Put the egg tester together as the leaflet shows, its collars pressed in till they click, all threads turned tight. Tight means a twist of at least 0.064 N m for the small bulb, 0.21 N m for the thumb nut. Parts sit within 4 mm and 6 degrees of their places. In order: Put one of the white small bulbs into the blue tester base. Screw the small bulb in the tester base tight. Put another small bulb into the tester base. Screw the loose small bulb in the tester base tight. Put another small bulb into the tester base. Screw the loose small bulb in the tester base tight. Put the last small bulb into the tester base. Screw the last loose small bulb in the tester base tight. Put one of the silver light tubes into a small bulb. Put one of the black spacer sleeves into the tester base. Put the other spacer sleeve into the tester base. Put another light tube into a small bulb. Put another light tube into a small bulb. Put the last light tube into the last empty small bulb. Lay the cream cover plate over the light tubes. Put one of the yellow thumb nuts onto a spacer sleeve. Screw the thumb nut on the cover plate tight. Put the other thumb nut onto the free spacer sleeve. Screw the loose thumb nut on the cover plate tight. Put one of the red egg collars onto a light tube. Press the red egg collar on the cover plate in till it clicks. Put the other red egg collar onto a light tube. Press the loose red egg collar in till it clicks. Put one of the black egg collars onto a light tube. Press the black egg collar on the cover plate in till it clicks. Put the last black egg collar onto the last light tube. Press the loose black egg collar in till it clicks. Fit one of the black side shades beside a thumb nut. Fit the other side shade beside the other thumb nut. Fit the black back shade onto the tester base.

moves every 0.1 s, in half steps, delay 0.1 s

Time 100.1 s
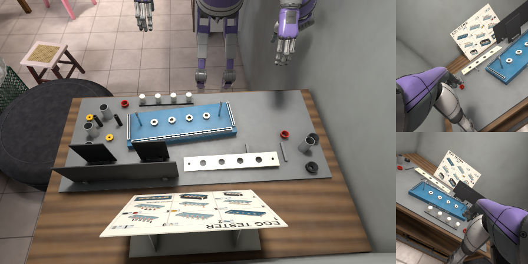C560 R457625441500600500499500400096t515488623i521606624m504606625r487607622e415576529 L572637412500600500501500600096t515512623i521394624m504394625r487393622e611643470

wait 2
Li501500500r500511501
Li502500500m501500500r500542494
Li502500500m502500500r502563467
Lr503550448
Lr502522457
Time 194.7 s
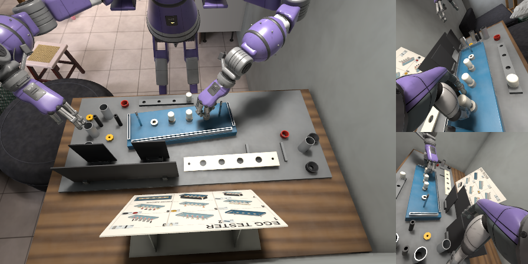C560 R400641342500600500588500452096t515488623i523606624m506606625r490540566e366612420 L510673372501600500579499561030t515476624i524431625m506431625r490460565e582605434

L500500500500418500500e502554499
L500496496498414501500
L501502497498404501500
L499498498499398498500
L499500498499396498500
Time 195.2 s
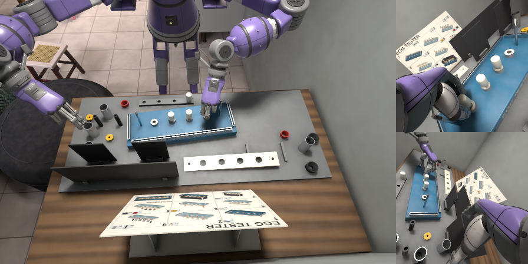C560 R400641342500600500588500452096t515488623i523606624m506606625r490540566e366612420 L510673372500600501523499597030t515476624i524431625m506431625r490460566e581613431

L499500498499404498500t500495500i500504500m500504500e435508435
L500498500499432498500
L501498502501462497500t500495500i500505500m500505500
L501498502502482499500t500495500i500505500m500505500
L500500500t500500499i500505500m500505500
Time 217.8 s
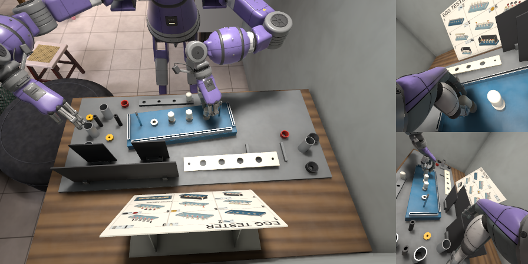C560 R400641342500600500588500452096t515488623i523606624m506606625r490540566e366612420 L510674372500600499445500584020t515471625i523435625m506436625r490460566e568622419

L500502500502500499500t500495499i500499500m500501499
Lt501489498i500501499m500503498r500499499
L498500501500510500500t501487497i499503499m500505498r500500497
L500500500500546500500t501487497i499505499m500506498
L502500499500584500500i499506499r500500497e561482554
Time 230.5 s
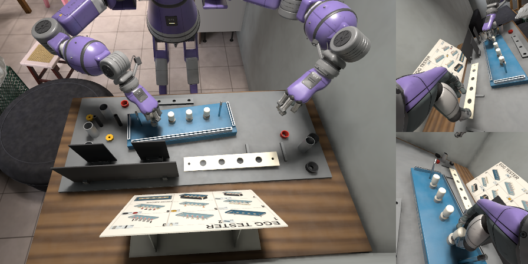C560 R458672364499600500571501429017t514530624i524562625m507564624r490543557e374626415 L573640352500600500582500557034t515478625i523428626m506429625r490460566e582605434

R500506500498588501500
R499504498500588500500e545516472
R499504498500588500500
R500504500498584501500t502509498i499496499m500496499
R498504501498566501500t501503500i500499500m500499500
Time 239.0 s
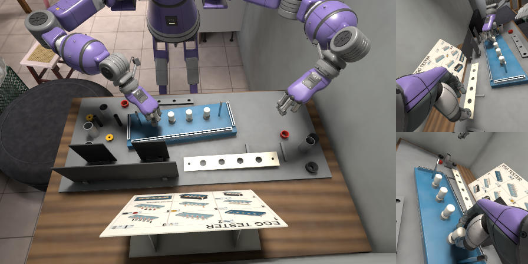C560 R458673364499600500573501431017t514530625i524562626m506562625r490542557e374619414 L573640352500600500582500557034t515478625i523428626m506429625r490460566e582605434

R502500499498602501500
R502500499498608501500
R502500499498604501500t502511497i499493498e574516457
R501498497498582501500t501505499i500497499m500498499
R502498499501550502500t501500500i500501500m500501500
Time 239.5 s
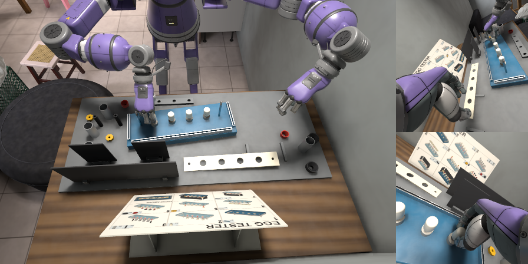C560 R458673364500600500497500400017t515530625i524562626m506562625r490543556e385625407 L573640352500600500582500557034t515478625i523428626m506429625r490460566e582605434

R500498500501492502500t501499500i500502500
R500500500501432502500t501499500i500503500m500502500
R498502501501400502500t500499500i500503500m500502500e427478538
R498502501503394501500t500496500i500505500m500505500r500500501
R500500500502398499500t500496499i500505500r500498505
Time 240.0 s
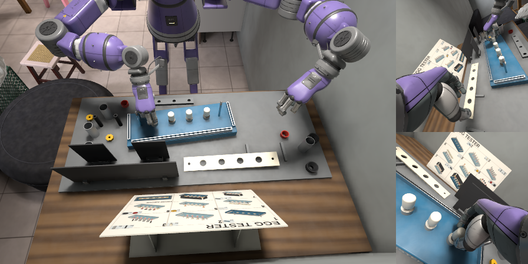C560 R458673364499600500527500404023t515527625i524566626m506565625r490543556e381624409 L573641352500600500582500557034t515478625i523428626m506429625r490460566e582605434

R499500498501404497500i500503500r500498506e469474520
R497498499501410497500t500499500r500498506
R499498498501412497500r500499505
R499500498502414499500t500501500
R501500497502410499500
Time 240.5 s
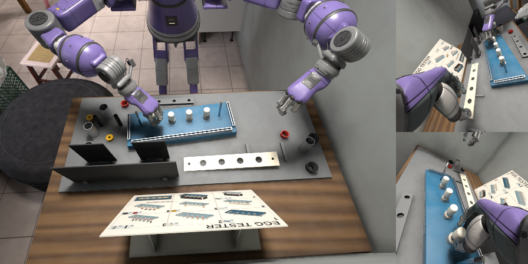C560 R458673364499600500591501458031t515523625i524570626m506569625r490540564e374619414 L573640352500600500582500557034t515478625i523428626m506429625r490460566e582605434

R502500499502406499500
R502500499501398497500r500500501
R501500502500394500500e579506455
R501500502500390500500
R502500499501392502500t500501500i500498500m500499500e605486456
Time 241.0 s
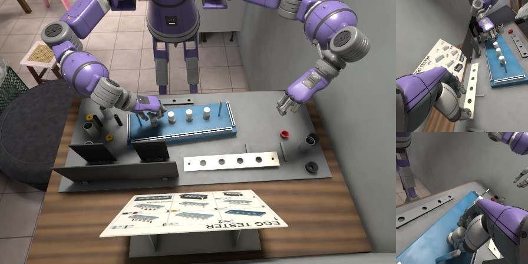C560 R458673364500600499589500546030t515524624i524570626m506569625r490540566e387623405 L573640352500600500582500557034t515478625i523428626m506429625r490460566e582605434

R502500499501414502500t500505500i500494500m500495500
R500500500501444502500
R498502501501472502500t500505500i500494500m500495500
R500500500499490503500t500499500i500494500m500495500
R500500500t500499500i500496500m500495500
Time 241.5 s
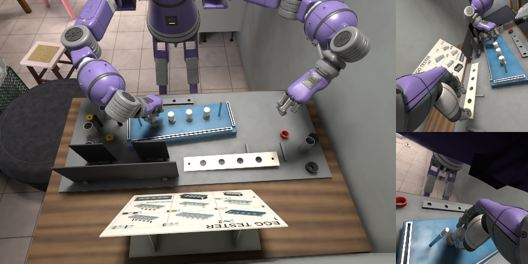C560 R458673364501600500552499586021t515528625i524564626m506564625r490540566e406621398 L573641352500600500582500557034t515478625i523428626m506429625r490460566e582605434

Rt500503499m500499499
Rt501509498i499497499m500499499r500501499
R499502498500532500500t501513497i498495498m500497498r500500497e469498507
R499500498500574500500t501513497i498494497m500495498
R498500501500600500500i498492497r500500497
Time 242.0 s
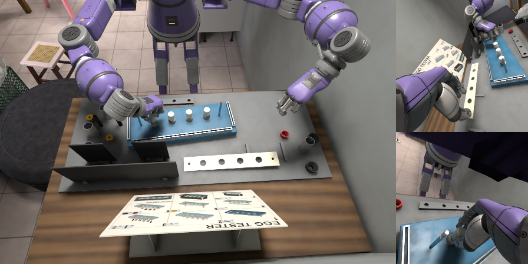C560 R458673364499600500558501581018t515529624i524562626m506562625r490540565e404621399 L573641352500600500582500557034t515478625i523428626m506429625r490460566e582605434

R498500501499608498500r500500497e395502546
R500500500499608498500i499492498r500500497
R500500500499608498500m499494498r500500497e421480545
R500500500499600498500
R500500500499590498500r500501497
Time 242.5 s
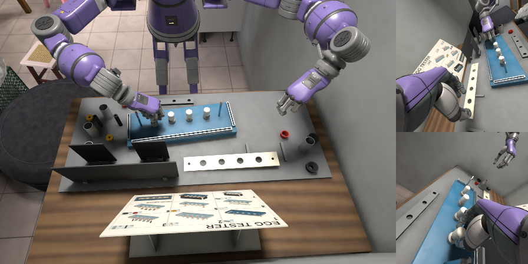C560 R458673364499600500599501489017t515530624i524562626m506562625r490540560e380620409 L573640352500600500582500557034t515478625i523428626m506429625r490460566e582605434

R500500500499584498500
R501500502499582498500e487510511
R501500502500584500500m500495498r500501499e498546507
R500500500500592500500
R499500498498602501500
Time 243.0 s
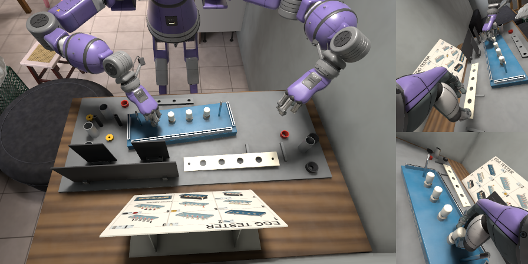C560 R458673364499600501563501422017t514530624i524562626m506562625r490542557e374620414 L573640352500600500582500557034t515478625i523428626m506429625r490460566e582605434

R500500500498608501500r500501499
R502498499498610501500t502511497m500495498
R502498499498588501500t501505499i499497499m500498499e567510462
R500498500498558501500t500501500i500501500m500501500r500499501
R500498500501504502500t500499500
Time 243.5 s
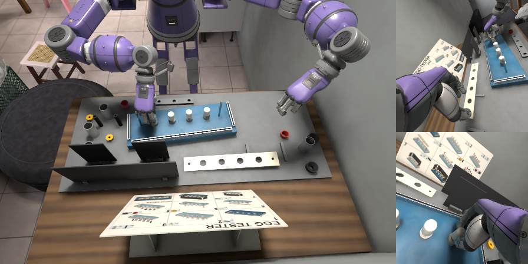C560 R458673364500600499481499402018t514529624i524562626m506562625r490543556e387627406 L573641352500600500582500557034t515478625i523428626m506429625r490460566e582605434

R500500500503442501500t501499500i500502500m500502500
R500500500503404501500t501498500i500502500m500502500
R498500501500394500500t500497500i500504500m500503500e432480540
R500500500500396500500t500496500i500506500m500505500r500499504
R498500501502404499500t500498500r500499505e465472521
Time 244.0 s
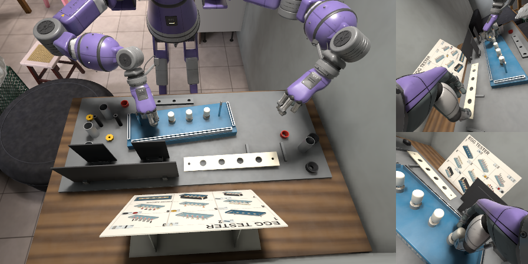C560 R458673364499600500542500409026t514525625i524566626m506566625r490542557e378624411 L573640352500600500582500557034t515478625i523428626m506429625r490460566e582605434

R500500500502408499500t501500500r500499506
R499498498501414497500r500500505
R499500498501414497500r500500504
R499500498501410497500
R502500499502408499500
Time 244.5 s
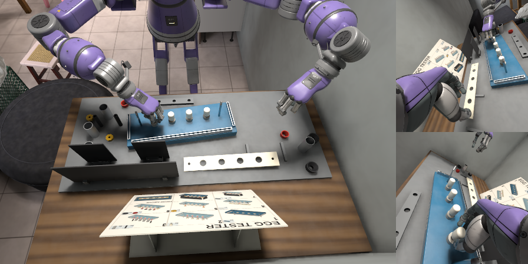C560 R458673364499600500595501470030t515524625i524570626m506569625r490540565e375621413 L573640352500600500582500557034t515478625i523428626m506429625r490460566e582605434

R502500499500402500500e561510462
R501500502500396500500
R500500500500392500500
R500502500503394501500e603490455
R502500499501408502500t500506500i499493500m500495500
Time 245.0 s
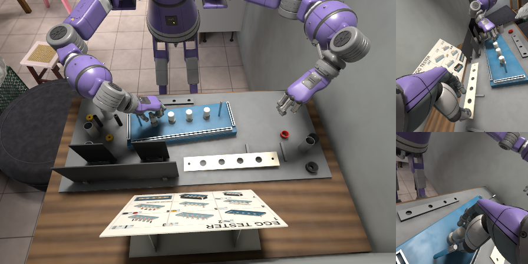C560 R458673364500600500581500559030t515524625i524570626m506569625r490540566e392624404 L573641352500600500582500557034t515478625i523428626m506429625r490460566e582604434

R502500499501438502500
R500502500499466503500t500506500i500493500m500495500
R498502501499488503500t500500499i500493500m500495500
Ri500498499m500495500
Rm500495500
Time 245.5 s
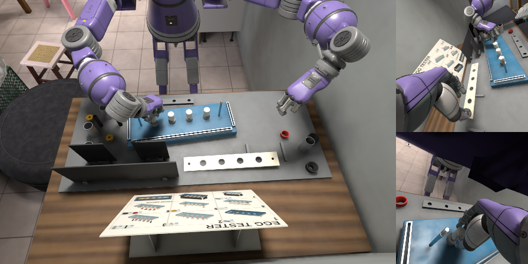C560 R458673364500600500551500586020t515528625i524562627m506563626r490540566e406622398 L573640352500600500582500557034t515478625i523428626m506429625r490460566e582604434

Rt500506499i499495499m500499499
R499500498500522500500t501511498i499493499m500498498r500500497e476496505
R499500498500564500500
R497500499500596500500i499493498m500496498r500500497
R497500499500606500500t501510497i499492497r500500497e398500542
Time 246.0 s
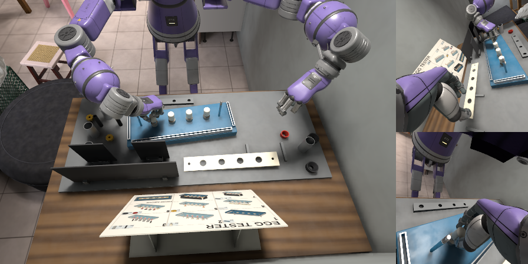C560 R458673364499600500574501567018t515529624i524562626m506562625r490541563e400622400 L573641352500600500582500557034t515478625i523428626m506429625r490460566e582605434

R500500500500610500500t502511497m500495498
R500500500497610499500t502512497i498491497r500500497
R498500501497604499500i498492498r500501497
R498500501499592496500e454474530
R500500500499584496500t503511497r500501498
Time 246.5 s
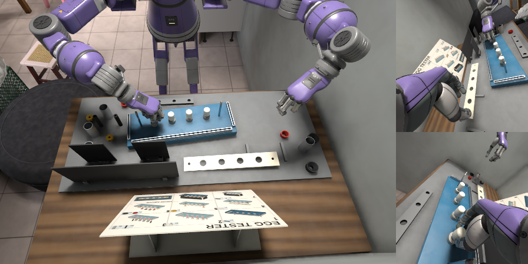C560 R458673364498600500597502477017t514530624i524562626m506562625r490541559e378620411 L573640352500600500582500557034t515478625i523428626m506429625r490460566e582605434

R500500500499584498500e482506515
R500500500500584500500i498491497r500501498
R500500500500592500500
R500500500498598501500
R500500500498604501500
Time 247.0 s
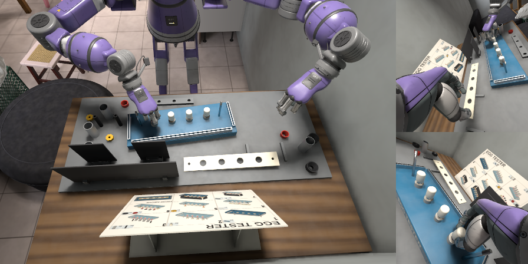C560 R458673364499600501558501419017t515530624i524561626m506562625r490542556e375620413 L573641352500600500582500557034t515478625i523428626m506429625r490460566e582605434

R500498500498610501500
R502498499498594501500t501507499i499495499m500497499
R502498499498564501500t500501500i500499500m500499500
R500498500501518502500t500499500i500501500m500501500
R500500500501454502500t501499500i500502500m500502500e467486514
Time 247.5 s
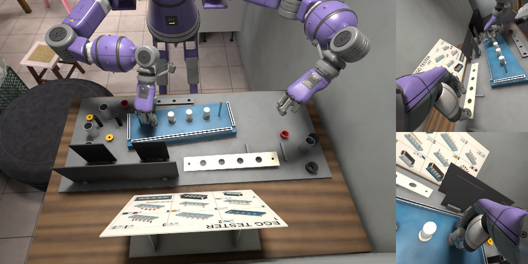C560 R458673364501600500478500402018t514528624i524561626m506562625r490543556e389626405 L573641352500600500582500557034t515478625i523428626m506429625r490460566e582605434

R500500500501410502500t501499500i500503500m500503500
R498500501501396502500t501498500i500503500m500503500
R498500501500396500500t500496500i500507500m500505500r500499503e445478536
R500500500502402499500t500497500i499506499r500498506
R500498500502408499500t500499500i499504499r500498506e478478515
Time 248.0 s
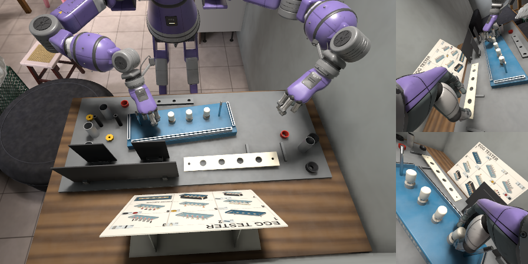C560 R458674364499600500547501412026t515525625i524566626m506566625r490542557e376622412 L573640352500600500582500557034t515478625i523428626m506429625r490460566e582605434

R500498500501412497500i500501500r500499506
R499498498501414497500r500500504
R499500498501410497500i500499500r500500503
R501500497501404497500
R502500499500402500500
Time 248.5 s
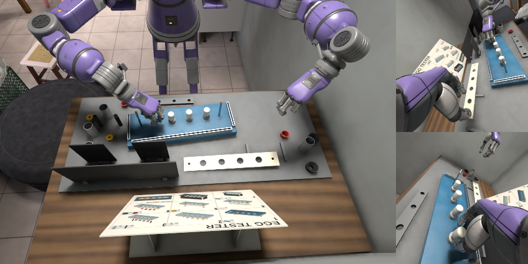C560 R458673364499600500599501483030t515524625i524569626m506569625r490540565e376620412 L573641352500600500582500557034t515478625i523428626m506429625r490460566e582605434

R503500501500398500500e575508455
R500500500500394500500
R500498500500392500500
R502500499501404502500t500505500i500495500m500495500e599484461
R502500499501430502500t500506500
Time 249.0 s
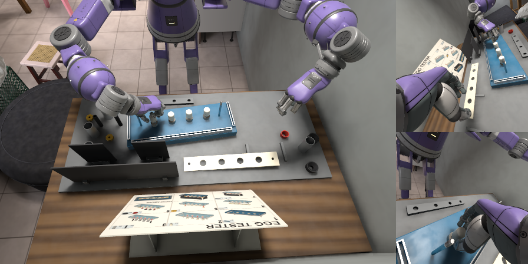C560 R458673364501600500572499570030t515524625i524569625m506569625r490540566e396623402 L573641352500600500582500557034t515478625i523428626m506429625r490460566e582605434

R500500500501458502500t500506500i500495500m500495500
Rt500505500i500495500m500495500
R498502501499496503500t500500499i500494500m500495500
Ri500499500m500497500
Rt501507499i499498499m500498499
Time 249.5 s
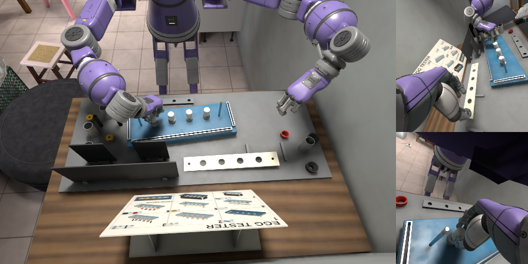C560 R458673364501600500551500586019t515528625i524563626m506562626r490540566e406621398 L573640352500600500582500557034t515478625i523428626m506429625r490460566e582605434

R499502498501516502500t501513497i499496498m500497498r500500498
R499502498501558502500t501512498r500500497e444504517
R500502500500592500500t501509497r500500497
R498500501499604498500t501510497i499494498m500496498r500500497e396500541
R498500501499608498500t502511497m500495498r500500497
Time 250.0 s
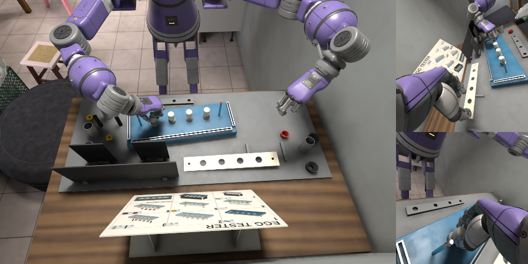C560 R458674363499600500584501554018t514530624i524563625m506562625r490540563e396622401 L573641352500600500582500557034t515478625i523428626m506429625r490460566e582605434

R500500500499610498500t502512497i499493498m500494498r500500497
R500500500499604498500r500501497e432476540
R500500500499592498500r500501497
R501500502499582498500
R501500502500580500500e483494513
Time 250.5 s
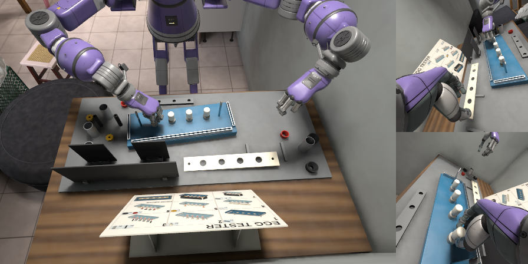C560 R458674364499600500594501465017t514530624i525562625m506562625r490541558e376617412 L573640352500600500582500557034t515478625i523428626m506429625r490460566e582605434

R501500502500582500500t503512497r500501499e493530509
R501500502497588499500e507548502
R500500500497596499500
R502500499500602500500
R502500499500608500500
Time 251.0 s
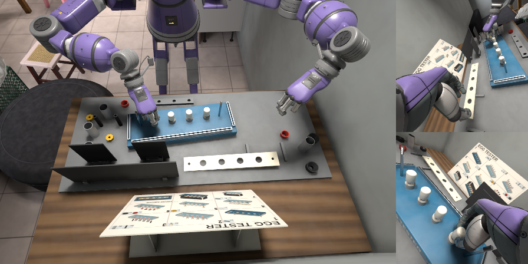C560 R458674364500600500547500412017t515530624i525563625m506562625r490542557e376623413 L573640352500600500582500557034t515478625i523428626m506429625r490460566e582605434

R502498499498602501500t502509498i499495499m500496498r500501499e576516457
R502498499499574503500t501503500i500499500m500499500r500501500
R502498499499534503500t500499500i500501500m500501500r500499500
R502500499501474502500i500502500m500502500r500499501
R502500499501420502500t501499500i500503500m500502500
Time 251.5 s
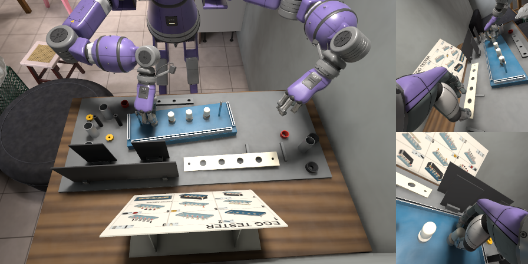C560 R458673364500600499479500402020t514528625i525563625m506563626r490542556e389627405 L573641352500600500582500557034t515478625i523428626m506429625r490460566e582605434

R498500501501396502500t501499500i500503500m500502500e427478540
R498500501500392500500t500496500i500505500m500506500r500500502
R498500501502400499500m500505500r500499505
R497500499502408499500t500498500i499503500r500498506e474474516
R499500498502410499500i499501500r500499505
